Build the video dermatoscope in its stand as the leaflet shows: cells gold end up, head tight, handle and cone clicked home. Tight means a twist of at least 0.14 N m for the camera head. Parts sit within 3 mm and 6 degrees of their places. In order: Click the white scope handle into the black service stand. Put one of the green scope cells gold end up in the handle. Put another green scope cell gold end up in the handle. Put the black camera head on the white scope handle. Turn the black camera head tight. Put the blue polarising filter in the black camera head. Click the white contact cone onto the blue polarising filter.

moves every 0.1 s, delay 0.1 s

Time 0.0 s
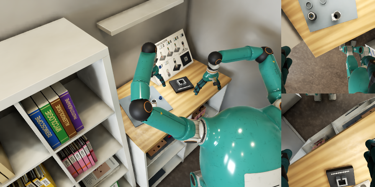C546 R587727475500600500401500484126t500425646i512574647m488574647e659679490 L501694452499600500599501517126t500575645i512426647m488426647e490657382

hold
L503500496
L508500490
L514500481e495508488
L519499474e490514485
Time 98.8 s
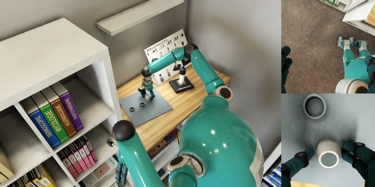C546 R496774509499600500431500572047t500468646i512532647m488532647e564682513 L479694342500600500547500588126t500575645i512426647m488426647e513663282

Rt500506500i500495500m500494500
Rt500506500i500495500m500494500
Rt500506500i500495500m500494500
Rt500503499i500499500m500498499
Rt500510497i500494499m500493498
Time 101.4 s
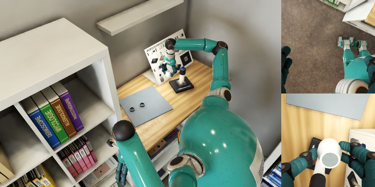C546 R537734529500600500431499572033t500476645i512526646m488525647e609686520 L479694342500600500547500588126t500575645i512426647m488426647e513663282

R538472519
R539475520e519514498
R536485518
R530498515
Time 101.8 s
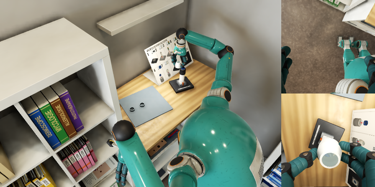C546 R554723537500600500431500572033t500476645i512526646m488525647e619694519 L479694342500600500547500588126t500575645i512426647m488426647e513663282

R518507510
R508513505
R502510501
R500504500
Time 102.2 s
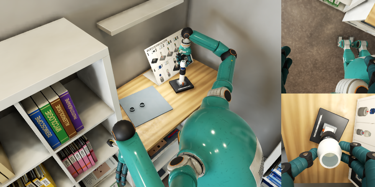C546 R561727541500600500431500572033t500476645i512526646m488525647e625699519 L479694342500600500547500588126t500575645i512426647m488426647e513663282

hold
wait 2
R500502500
R501504500500500501500
R501505500500500502500
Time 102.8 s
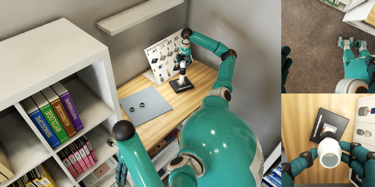C546 R561727541501600500431500572033t500476645i512526646m488525647e625700519 L479694342500600500547500588126t500575645i512426647m488426647e513663282

R501505500500500502500
R500506500500500502500
R500506500500500502500
R500505500
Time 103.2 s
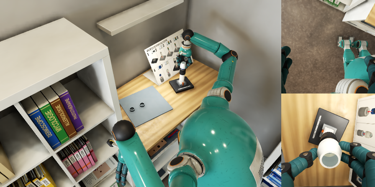C546 R561730541498600500431498572033t500476645i512526646m488525647e627702518 L479694342500600500547500588126t500575645i512426647m488426647e513663282

R500504500
R500504500
R500504500
R500504500
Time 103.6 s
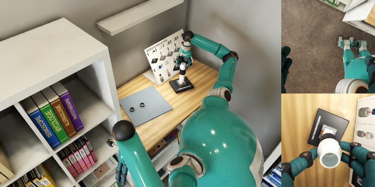C546 R561732541497600500431498572033t500476645i512526646m488525647e628703518 L479694342500600500547500588126t500575645i512426647m488426647e513663282

R500504500
Rt500518494i500484495
hold
hold
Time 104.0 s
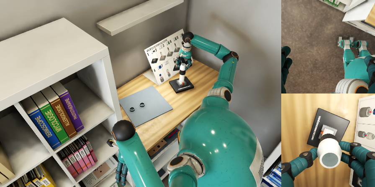C546 R561734541497600500431497572033t500475645i512526646m488525647e629703518 L479694342500600500547500588126t500575645i512426647m488426647e513663282

R500501500t500519493i500486496m500484495
R500504500
R500506500
R500508500
R500508500
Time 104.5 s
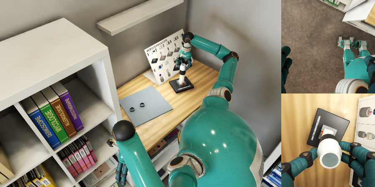C546 R561734541497600501431497572033t500476645i512526646m488525646e629704518 L479694342500600500547500588126t500575645i512426647m488426647e513663282

R500508500
R500509501
hold
hold
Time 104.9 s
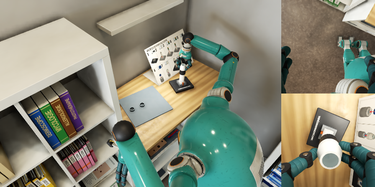C546 R561735541496600501431497572033t500476645i512526646m488526646e629704518 L479694342500600500547500588126t500575645i512426647m488426647e513663282

hold
R500505500
R500502500
R500500500
R500498500
R500498500
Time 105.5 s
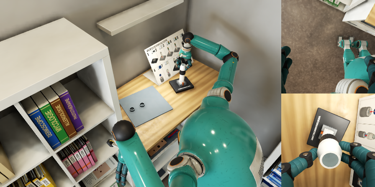C546 R561734541497600500431497572033t500476645i512526646m488526646e629704518 L479694342500600500547500588126t500575645i512426647m488426647e513663282

R500498500
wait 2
R500497500t500510497i500492498m500492498
R500496500t500501500i500499500m500499500
R500495500t500499500i500501500m500501500
R500493500t500498500i500503500m500503500
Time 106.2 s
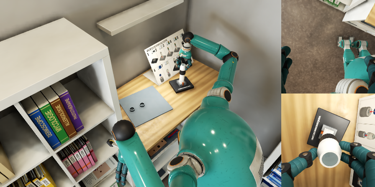C546 R561734541497600500431498572036t500474645i512527647m488526647e629704518 L479694342500600500547500588126t500575645i512426647m488426647e513663282

R500489500t500497500i500504500m500504500
R500485499500500499500t500492500i500508500m500508500
R500480497t500483500i500515500m500515500
R500475495t500483500i500514500m500515500e494485500
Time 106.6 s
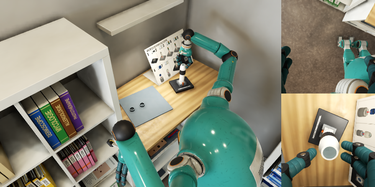C546 R561728541497600501431498572046t500469646i512533647m488532647e627702518 L479694342500600500547500588126t500575645i512426647m488426647e513663282

R500473493e497479497
R500476479500500499500e500478495
R499481463i500502500e505481493
R499486459500500499500t500499500e504485494
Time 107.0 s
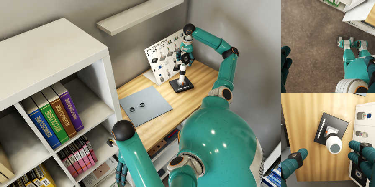C546 R561717534498600501431498572073t500454645i512544647m488545647e626694517 L479694342500600500547500588126t500575645i512426647m488426647e513663282

R499490463499500498500e501488496
R499493472e500492498
R500495481e500496499
R500497490e500497499
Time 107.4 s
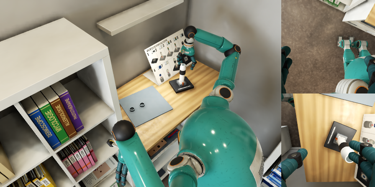C546 R561713519500600500431500572074t500454645i512545647m488545647e627689515 L479694342500600500547500588126t500575645i512426647m488426647e513662282

R500499496
hold
hold
hold
